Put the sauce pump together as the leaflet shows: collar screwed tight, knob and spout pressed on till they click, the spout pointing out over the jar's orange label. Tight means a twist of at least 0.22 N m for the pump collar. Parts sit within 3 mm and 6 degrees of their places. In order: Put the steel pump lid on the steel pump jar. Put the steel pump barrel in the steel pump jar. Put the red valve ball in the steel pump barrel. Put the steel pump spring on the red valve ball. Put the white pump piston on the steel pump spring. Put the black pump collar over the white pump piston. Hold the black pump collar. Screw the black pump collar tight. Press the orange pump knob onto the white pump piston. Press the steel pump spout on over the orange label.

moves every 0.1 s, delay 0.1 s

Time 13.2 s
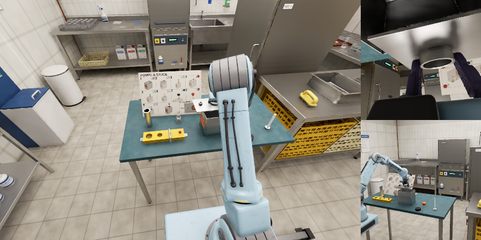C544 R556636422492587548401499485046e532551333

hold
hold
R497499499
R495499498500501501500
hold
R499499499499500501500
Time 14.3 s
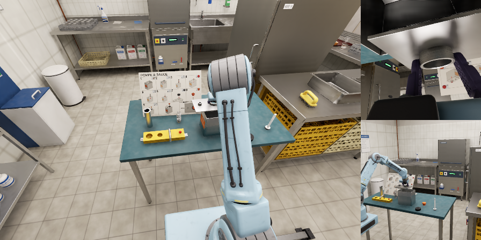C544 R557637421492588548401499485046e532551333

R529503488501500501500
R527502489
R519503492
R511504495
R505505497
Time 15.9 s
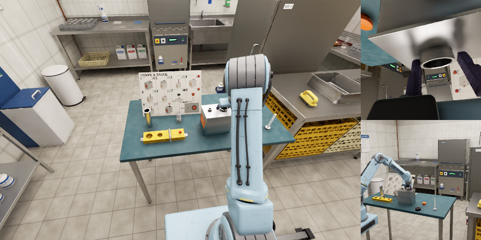C544 R570642415492587548401499485058e541550333

R477474502498495499500
R458482503498491498500
R447491504497489498500
R445498504497488497500
R444503505497488497500
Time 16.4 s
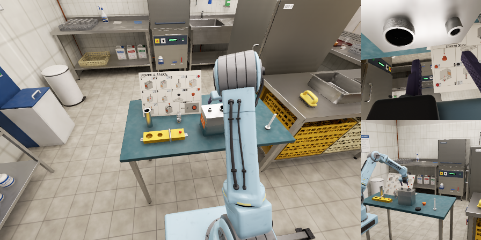C544 R551631417487589543404501471059e529547329

R444505504497488498500
R444506504498488499500
R444506504498488499500
R444506504498488498500
R444506504498488499500
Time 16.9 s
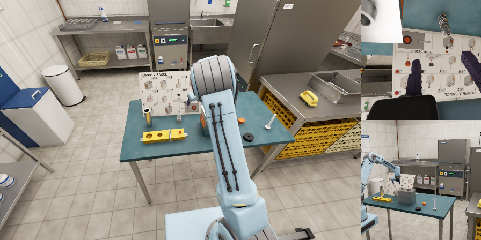C544 R523634420482591536413502451059e518551330

R444506503498487499500
R445506504498487499500
R444506504498488499500
R444506504499488500500
R445506504499487500500
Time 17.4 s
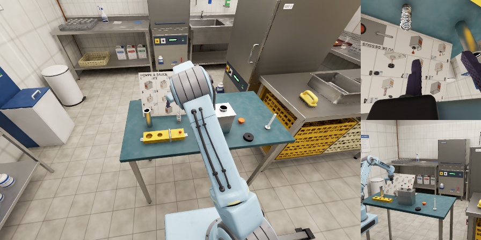C544 R489638423477593527428502430059e504561334

R445506504499487500500
R445506504499488500500
R446507503499488501500
R459512503499491501500
R473515502500494500500
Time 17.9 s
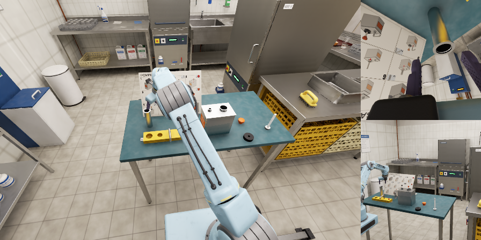C544 R459641425471594518446500416059e494576340

R487510501500497500500
hold
hold
R500500500
R499501500
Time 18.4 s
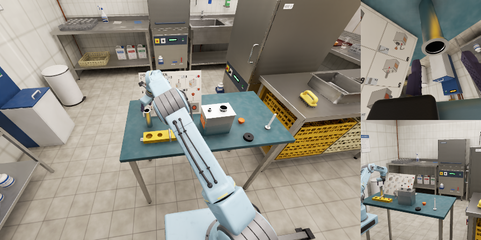C544 R454645426470594517450500414059e493580341

R499506502
R499512503501500501500
R499515502
R499513500500500500495
R498508498
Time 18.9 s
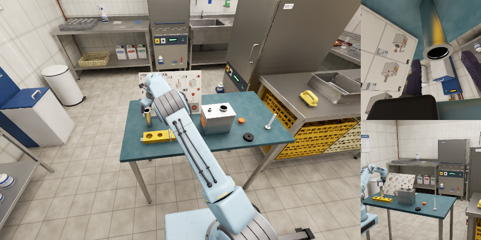C544 R454650427470594518450500414059e492583342

R498504498
R499501498
hold
hold
R500499500500500500496
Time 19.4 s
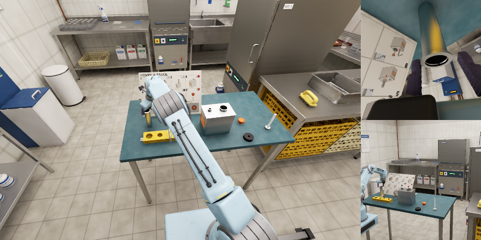C544 R453652426470594518450500414054e492583342

hold
R500500500500500500460
R500500500500500500460
R500500500500500500460
R500500500500500500490
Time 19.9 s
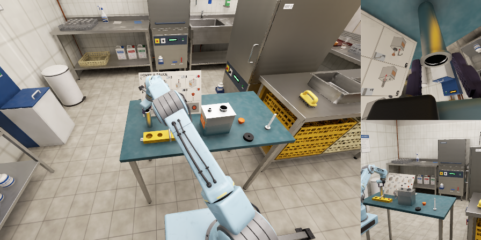C544 R453651426470594518450500414045e492582342

R500500500500500500490
R500500500500500500490
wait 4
R509490499
R519479499
R531473498
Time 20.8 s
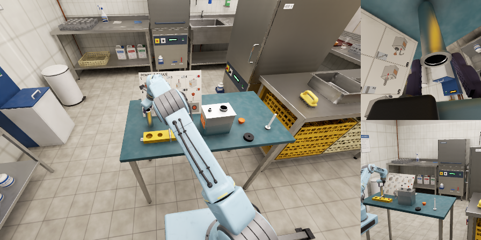C544 R456649425470594518449500414045e493581341

R540473498
R545472498
R545472498
R544473498
R545473498
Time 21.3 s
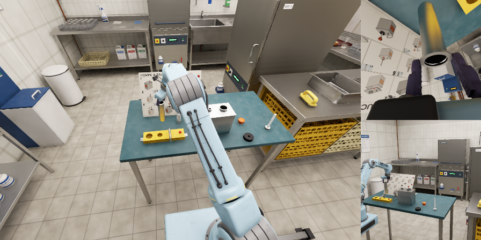C544 R480632424470594518450500414045e506563337

R546472498
R545473498
R545473498
R545473498
R545473498
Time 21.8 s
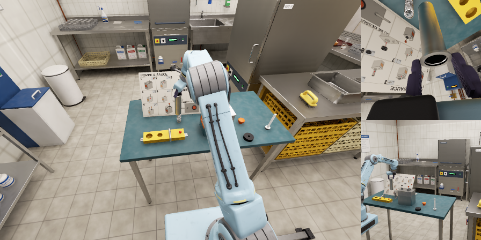C544 R503619422470594518450500414045e517555334

R545474498
R545474498
R545474498
R546476498
R548480498
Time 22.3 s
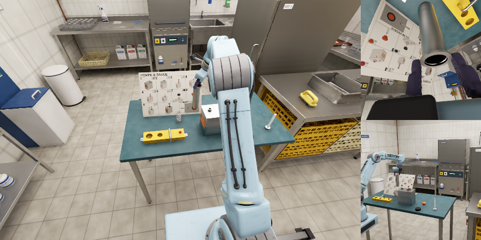C544 R531603420470594518450500414045e533549331

R550486498
R551491498500500501500
R552496498
R551502497
R541509497
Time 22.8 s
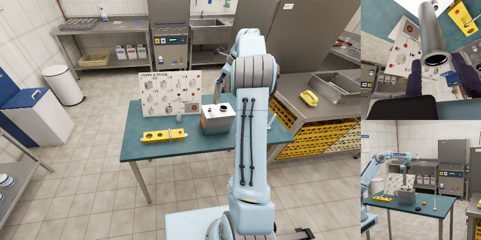C544 R559599419469593518450500414045e547550333

R530512498
R515508500
R505503500
hold
hold
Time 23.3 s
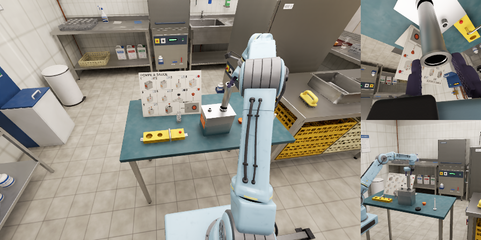C544 R567603418469593518450500414045e551552334

R499501499
R498504499501500500500
R498507500
R500508500
R500510500
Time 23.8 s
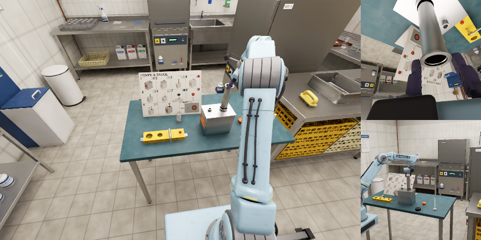C544 R567605418469593519450501414045e551551334

R500512499
R500521500
R500530500
R500535500
R500537499
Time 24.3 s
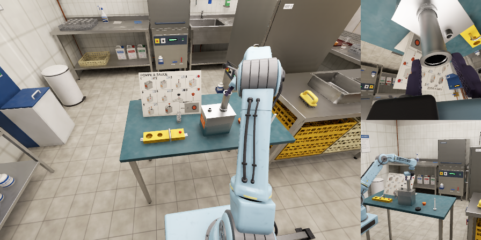C544 R567620418469593519450501414045e550554336

R500537499
R500537500
R500532500
R500526499
R500513499
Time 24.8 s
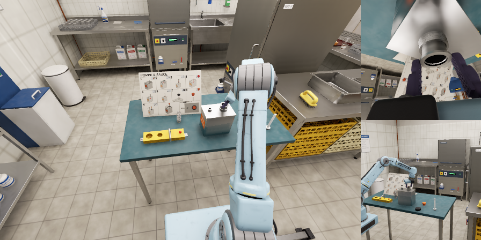C544 R567637418469593519450501414045e551558340

R500504500500500500513
hold
hold
hold
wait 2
R493489500499499498500
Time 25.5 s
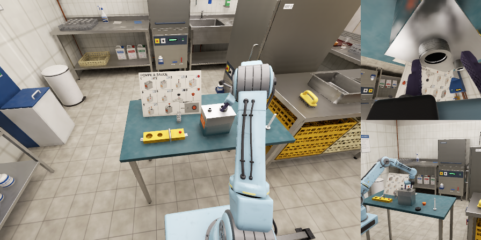C544 R567639418469593519450501414058e551559341

R485479499499497497500
R468480494500495496500
R455489489499493494473
R448497487498493493500
R447503487498493493500
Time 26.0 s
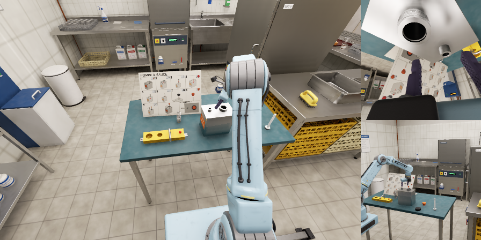C544 R551632415475596515458503410055e538552335

R450511487498492493500
R452519487498492493500
R455527488498493493500
R459532489498493494500
R462537490498492494500
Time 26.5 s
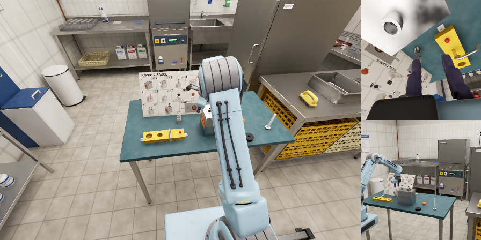C544 R526640409486599509470504405031e523552333

R463539490498492494500
R464540490497493494500
R466539491497493494500
R474536493498493495500
R483531495498495496500
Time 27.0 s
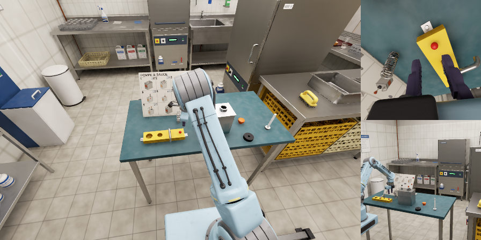C544 R504663404497600502486502401031e504565337

R493517498
R498505499500499500500
hold
hold
R500508499
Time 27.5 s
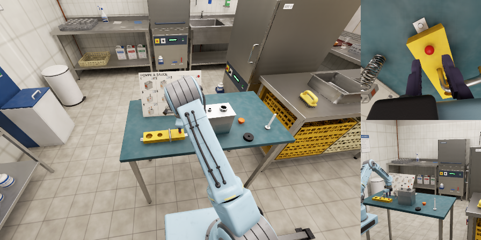C544 R501670403499600501489501401031e502568339

R500516497
R500519497e501509507
R500516498499500500495e501508506
R500510498e500505503
R499505497e499501500
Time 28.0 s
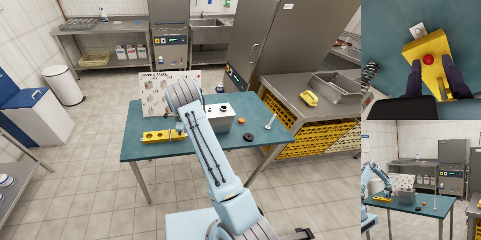C544 R501677402499600500489500401030e502571341

Re500499499
hold
hold
R500500500500500500496
hold
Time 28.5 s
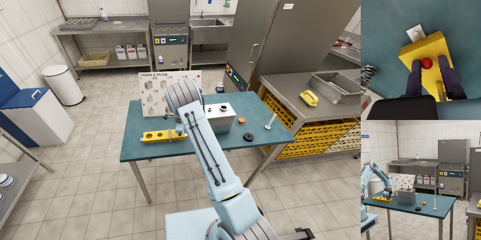C544 R501678401499600500489500401026e502572341

R500500500500500500475
hold
hold
hold
hold
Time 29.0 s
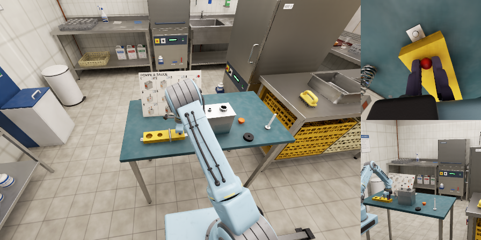C544 R501678401499600500489500401016e502572341

hold
R505486501
R513472503
R522461505
R528458508
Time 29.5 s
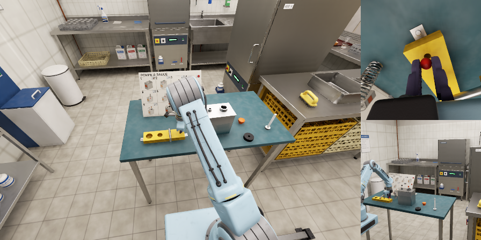C544 R505670402499600500489500401016e506565339

R531456508
R532456508
R532458508
R533458509
R536462509
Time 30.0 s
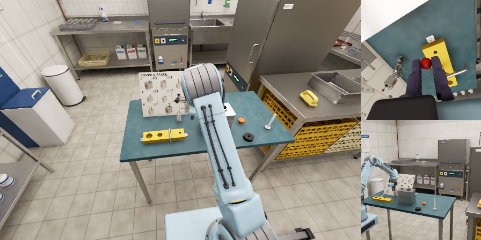C544 R521648405499600500489500401016e515557335

R541466511501500500500
R545476512
R549484513
R552492513
R552497513
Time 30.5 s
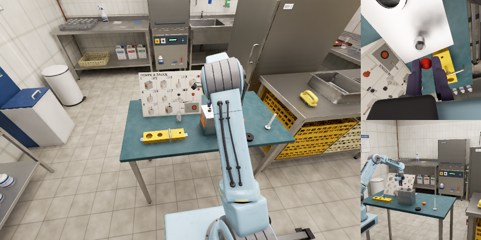C544 R544632411499600501489501401016e528554335

R543505511
R531510508
R516507504500500500500
R505502501
hold
